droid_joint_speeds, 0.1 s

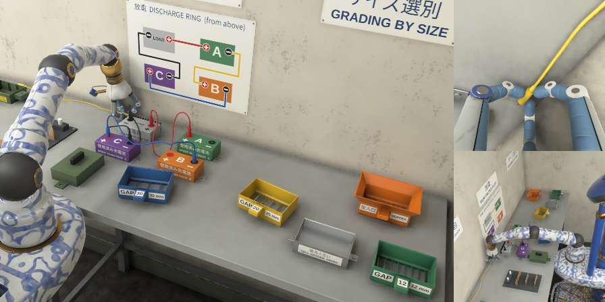R joints -22 61 -16 48 6 64 13, 710 142 852, 17 -11 -98, 98 0 17, 15, tips 0 -16 132, 14 8 133, -13 8 133. Torso joints 473. Base. Camera -562 -755 1690, 79 30 -54, 39 -92 6

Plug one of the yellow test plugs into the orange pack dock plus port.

[0.00, 0.00, 0.00, 0.00, 0.00, 0.00, 0.00, 1.00, 0.000, 0.000, 0.000, 0.008, 0.010, 0.007, 0.000, 0.000, 0.000, 0.000, 0.000, 0.000, 0.00]
